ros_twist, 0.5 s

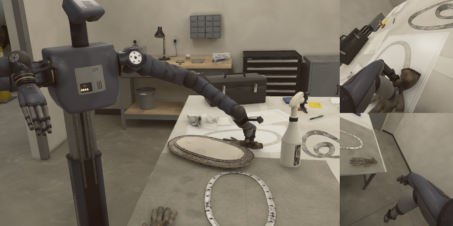R 399 -281 352, 0 0 -100, 100 0 0, 96, tips 15 -12 123, 21 106 124, 4 106 125, -13 107 122, -28 104 102. L 410 686 16, 3 4 -100, 32 -95 -2, 2, tips 15 -29 123, 20 -45 123, 4 -48 123, -13 -48 122, -28 -90 109. Camera 1464 -494 719, -79 52 -32, 56 82 -4

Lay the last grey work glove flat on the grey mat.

right_twist: {linear: {x: 0.000, y: 0.000, z: 0.000}, angular: {x: 0.00, y: 0.00, z: 0.00}}
right_gripper: {position: 0.096}
right_thumb: {thumb_x: 0.000, thumb_y: 0.000, thumb_z: 0.000}
right_index: {index_x: 0.000, index_y: 0.000, index_z: 0.000}
right_middle: {middle_x: 0.000, middle_y: 0.000, middle_z: 0.000}
right_ring: {ring_x: 0.000, ring_y: 0.000, ring_z: 0.000}
right_little: {little_x: 0.000, little_y: 0.000, little_z: 0.000}
left_twist: {linear: {x: -0.005, y: 0.010, z: 0.021}, angular: {x: 0.00, y: 0.00, z: 0.00}}
left_gripper: {position: 0.000}
left_thumb: {thumb_x: 0.003, thumb_y: -0.029, thumb_z: -0.016}
left_index: {index_x: -0.002, index_y: 0.016, index_z: -0.008}
left_middle: {middle_x: 0.002, middle_y: 0.016, middle_z: -0.003}
left_ring: {ring_x: 0.000, ring_y: 0.000, ring_z: 0.000}
left_little: {little_x: -0.001, little_y: 0.005, little_z: 0.003}
